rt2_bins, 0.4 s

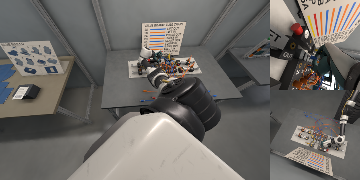R 348 -708 80, -67 -38 -64, 50 -87 0, 1, tips 18 36 106, 18 58 107, 7 45 63, -10 43 56, -22 42 51. Base. Head -45 60. Camera 40 -53 695, 35 -35 -87, -71 -71 0

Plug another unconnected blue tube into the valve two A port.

0 128 128 128 128 128 128 254 127 124 130 127 131 130 128 128 127 128 129 127 128 128 128 128 128 128 128 128
